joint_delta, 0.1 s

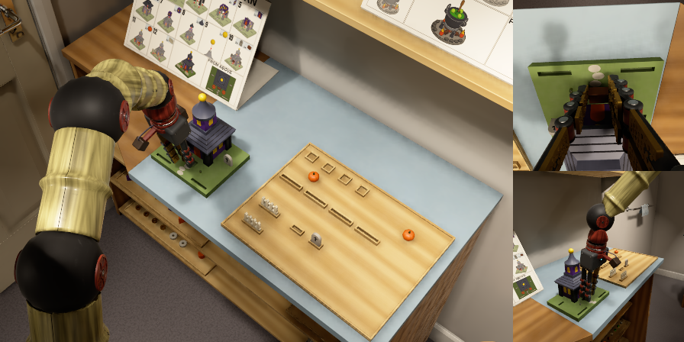R joints -12 30 32 74 -11 35 45, 716 115 56, 18 -8 -98, 41 91 0, 27. Torso joints 248. Base. Camera -185 -347 1305, 58 18 -80, 29 -96 0

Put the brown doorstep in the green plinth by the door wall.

R501503502498500493500495
